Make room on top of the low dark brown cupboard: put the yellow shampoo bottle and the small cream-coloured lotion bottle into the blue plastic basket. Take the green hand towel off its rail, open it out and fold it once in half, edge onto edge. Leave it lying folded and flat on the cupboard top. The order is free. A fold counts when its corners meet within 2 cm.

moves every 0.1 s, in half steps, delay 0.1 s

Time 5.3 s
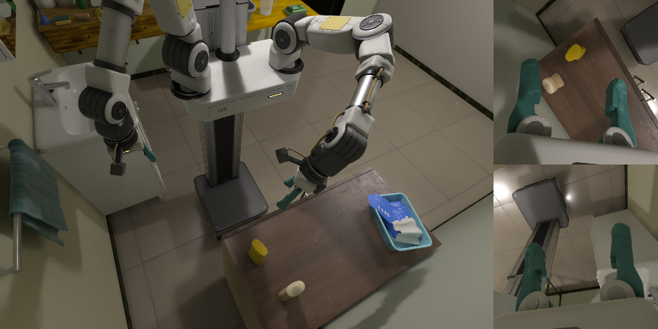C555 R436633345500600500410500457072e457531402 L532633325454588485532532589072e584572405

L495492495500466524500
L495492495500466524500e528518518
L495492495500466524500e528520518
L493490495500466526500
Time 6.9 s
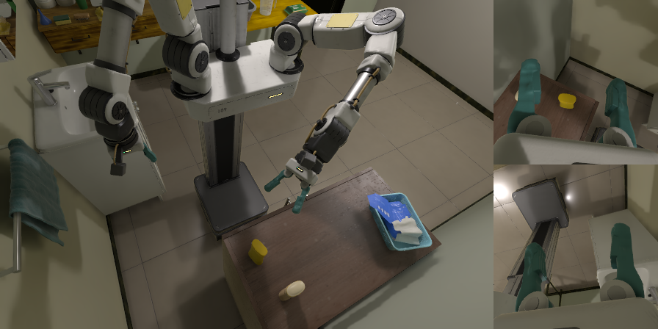C555 R436633345500600500410500457072e457531402 L528628318443550435432515571072e594571415

L496492497499470520500e457448490
L498492498500476516500e459456490
L500494498500484512500e467468491
L500498500501492506500
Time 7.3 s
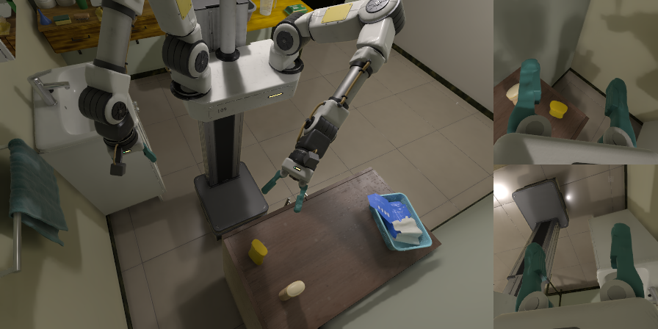C555 R436633345500600500410500457072e457531402 L527626317452542423416503554072e586562413

hold
hold
L501498504
hold
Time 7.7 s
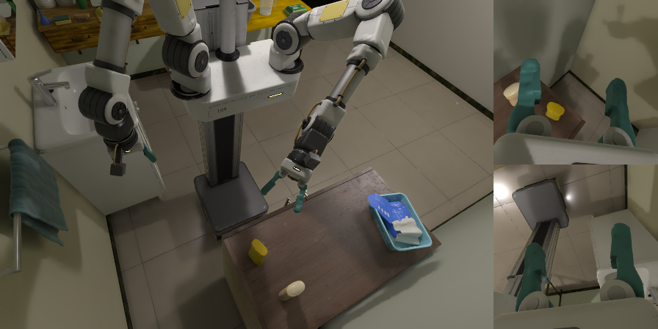C555 R436633345500600500410500457072e457531402 L527626316453541421414500551072e584560413

hold
hold
L501496504
L501496506
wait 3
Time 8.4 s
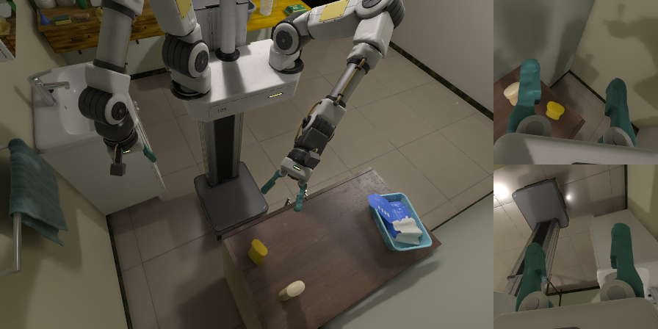C555 R436633345500600500410500457072e457531402 L527626317453541422414500551072e584560413

hold
R499504504e500506500 L502504502e500506500
R499512504e500516500 L502512502e500516500
R501524504e500526500 L500522502e500526500
R502532502e500536500 L500532502e500536500
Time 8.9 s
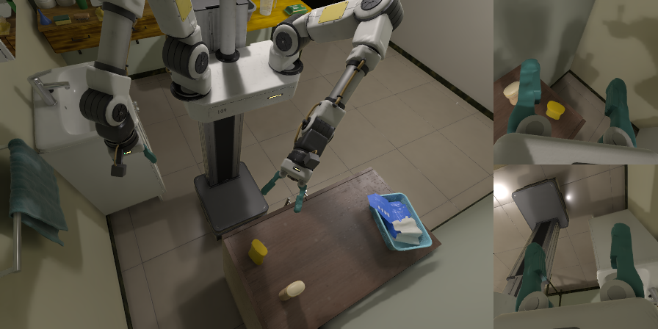C555 R436635345500600500410500457072e457532402 L527628317453541422414500551072e584561413

R502542502e500544498 L499542504e500544498
R500550502e499548496 L501552504e500550498
R500554502e497548493 L499554504e501552496
R499550504e497548495 L500550502e501550496
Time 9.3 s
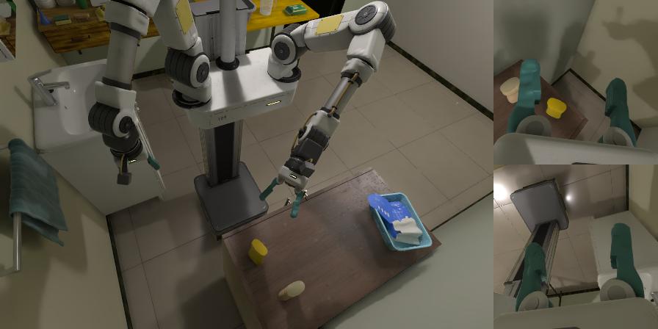C555 R436643345500600500410500457072e457540401 L527635317454541422414500551072e584569413

R501546504e500546500 L500544502e500548498
R502542502e500546502 L502542502e500546500
R502544502e500546500 L501544504e500548500
R500544502e500546498 L499546504e500548498
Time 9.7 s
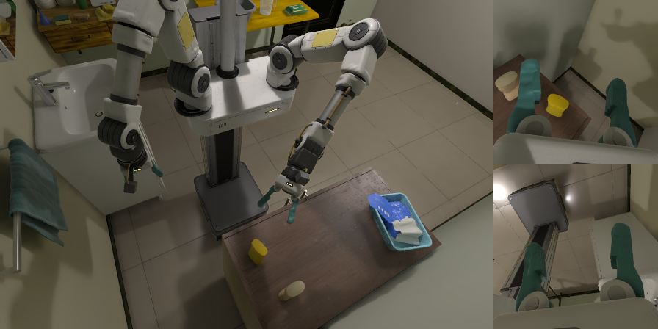C555 R436654345500600500410500457072e457549401 L527646317453541422414500551072e584578413

R500544502e500546500 L500544502e500548500
R500544502e500546500 L500544502e500548500
R499546504e500548500 L502546502e500548500
R501544504e502546500 L501544504e500546500
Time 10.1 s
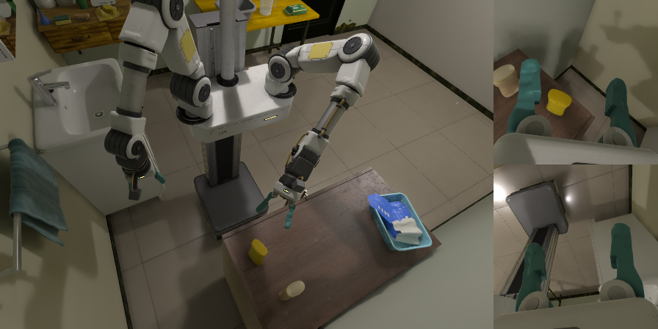C555 R436663345500600500410500457072e457558401 L527656317453541422414500551072e584588413

R502544502e500546500 L501544504e500546500
R502546502e498546498 L499544504e502548500
R500544502e500546500 L500544502e500548498
R500542502e500546500 L500542502e500548500
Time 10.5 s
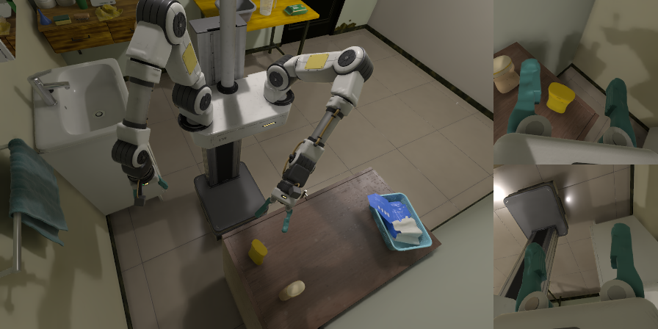C555 R436673345500600500410500457072e457568401 L527665317453541422414500551072e584597413

R500542502e502546502 L500544502e500546500
R501542504e500546502 L502542502e500546500
R501544504e500546500 L502544502e500548500
R500544502e500546500 L502544502e502546500
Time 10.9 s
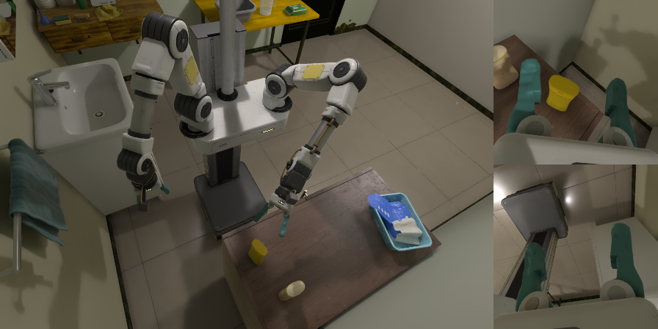C555 R436680345500600500410500457072e457577401 L527673317453541422414500551072e584606412

R500546502e500548498 L499546504e500548500
R500546502e500548500 L500546502e500548500
R502544502e500548500 L500544502e500548500
R502538502e501544504 L500538502e500544502
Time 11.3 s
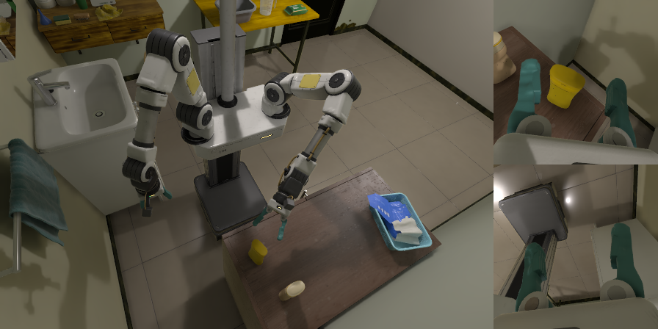C555 R436691345500600500410500457072e457586401 L527683317453541422414500551072e584615413

R500530502e505542507 L501530504e501538506
R500520502e503530507 L501518504e501528504
L502508502
L500502502
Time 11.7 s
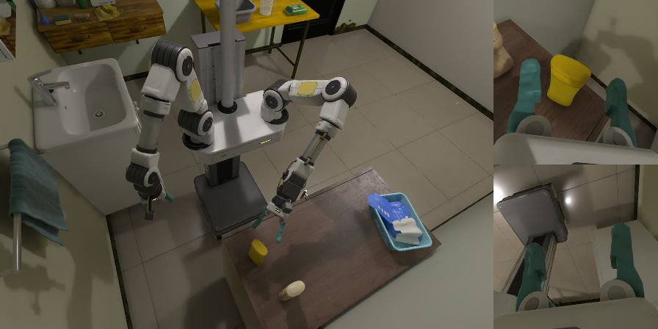C555 R436696345500600500410500457072e457594402 L527688317453541422414500551072e584622413

hold
hold
hold
L500504500
L497510493
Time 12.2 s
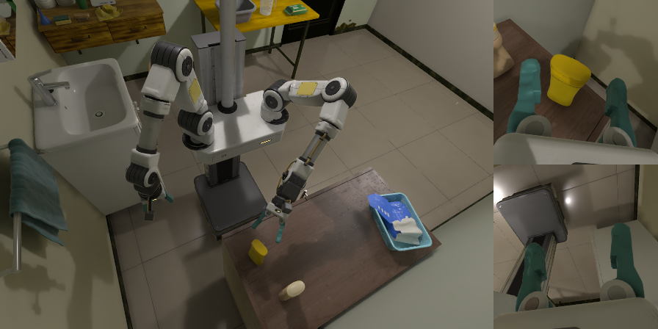C555 R436696345500600500410500457072e457594402 L527689317453541422414500551072e584623413

L492520487
L489528480
L487536476
L485540476
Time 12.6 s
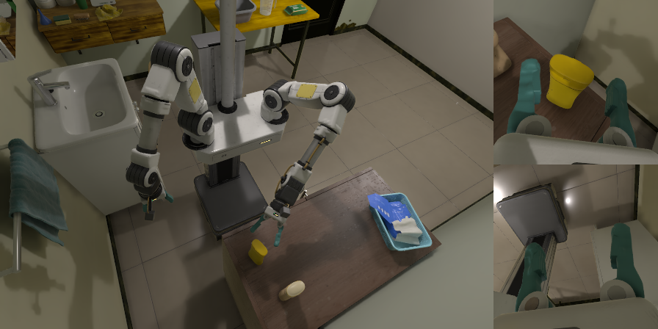C555 R436696345500600500410500457072e457594402 L526692314453541422414500551072e583626410

L485538476
L487534480
L490528484
L494522489
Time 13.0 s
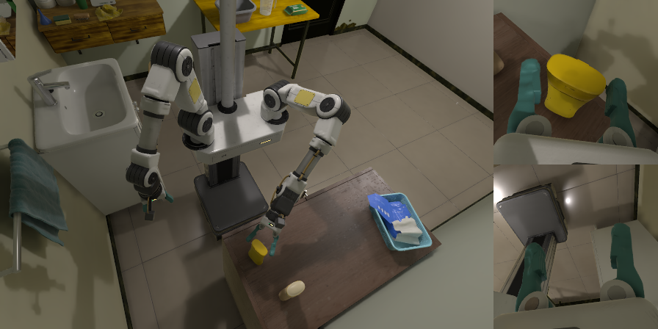C555 R436696345500600500410500457072e457594402 L523700309453541422414500551072e580632403

L497514492
L497508495
hold
hold
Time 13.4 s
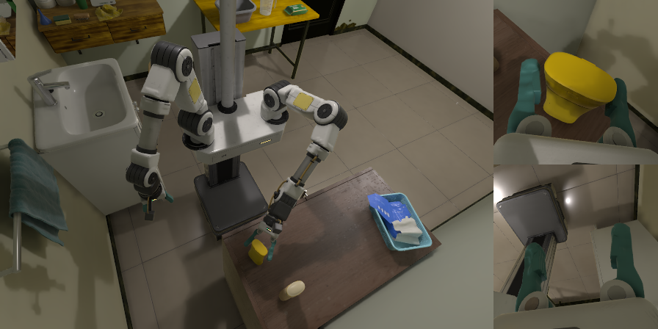C555 R436696345500600500410500457072e457594402 L521704307453541422414500551072e579635401

hold
L501498504500500502460
L501500504500500502460
L500500502500500500460
L500498502
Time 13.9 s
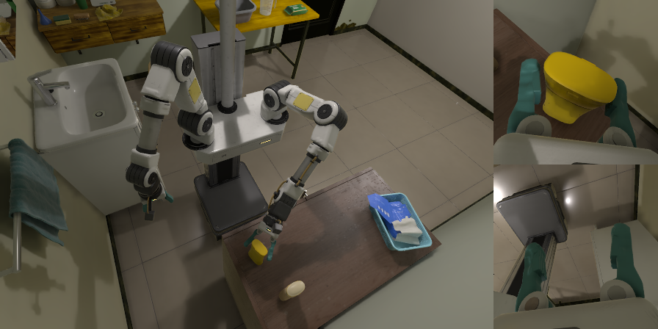C555 R436696345500600500410500457072e457594402 L521704307453541422414499551071e579636401

L500498502498500500490
L502498502498500500490
L502498502500500500490
hold
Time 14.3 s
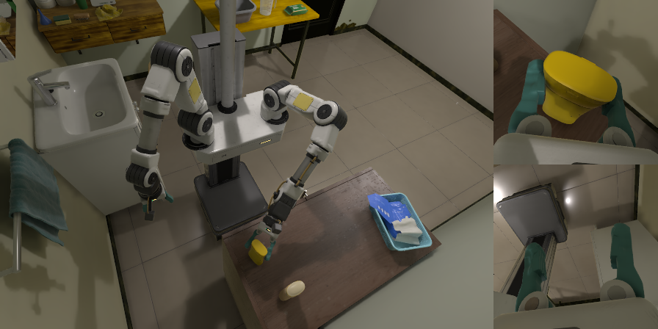C555 R436696345500600500410500457072e457594402 L521704307453540421414500551061e579636401

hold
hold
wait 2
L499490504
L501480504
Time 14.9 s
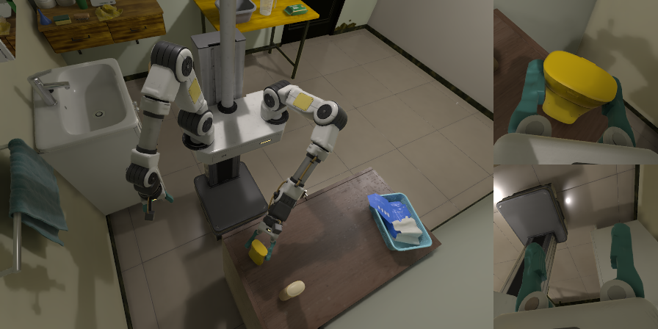C555 R436696345500600500410500457072e457594402 L521704307453541422414500551061e579636401

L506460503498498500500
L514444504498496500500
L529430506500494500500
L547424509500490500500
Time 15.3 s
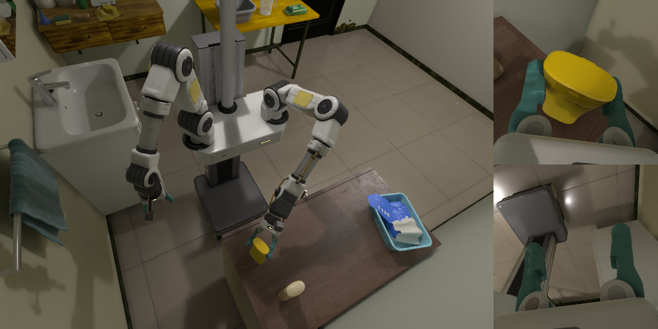C555 R436696345500600500410500457072e457594402 L522698307454540421413500550061e578631403

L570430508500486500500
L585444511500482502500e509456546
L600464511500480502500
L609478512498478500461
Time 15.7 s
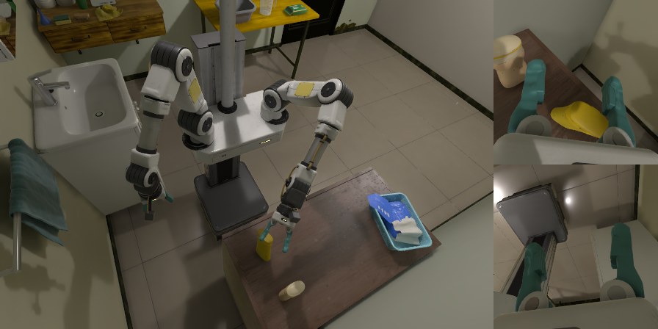C555 R436696345500600500410500457072e457594402 L532686308460541418410500544062e580621412

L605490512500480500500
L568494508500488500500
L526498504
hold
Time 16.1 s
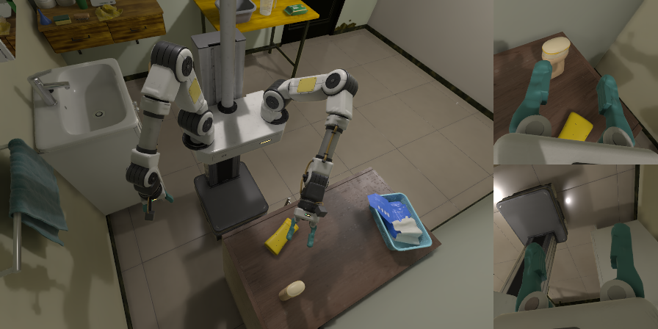C555 R436696345500600500410500457072e457594402 L553682310472541413405499531043e584618418

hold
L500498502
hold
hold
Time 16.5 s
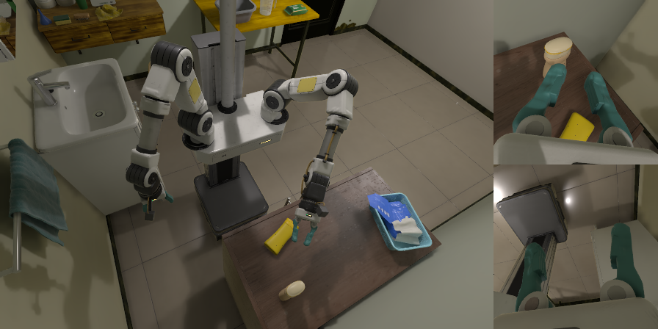C555 R436696345500600500410500457072e457594402 L553682310472541413405500531021e584618418

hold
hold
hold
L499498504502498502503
